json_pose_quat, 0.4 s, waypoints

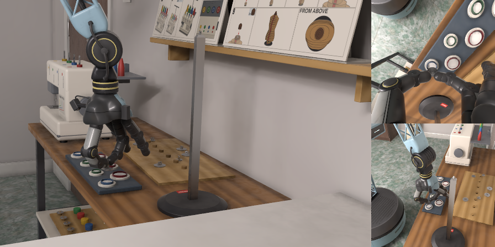R 698 -133 66, 4 4 -100, 75 66 5, 5, tips 0 -16 158, 30 115 164, 0 12 161, -30 117 163. Camera 507 -1286 418, 31 93 -21, 95 -31 4
{"arm": {"position": [0.698, -0.133, 0.066], "rotation": [0.010, 0.409, 0.912, 0.025], "gripper": 0.005, "thumb": [0.000, -0.016, 0.158], "index": [0.030, 0.115, 0.164], "middle": [0.000, 0.012, 0.161], "ring": [-0.030, 0.117, 0.163]}}

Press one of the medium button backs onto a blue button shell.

{"arm": {"position": [0.698, -0.134, 0.062], "rotation": [0.009, 0.409, 0.912, 0.025], "gripper": 0.000, "thumb": [0.000, -0.014, 0.157], "middle": [0.000, 0.009, 0.159]}}
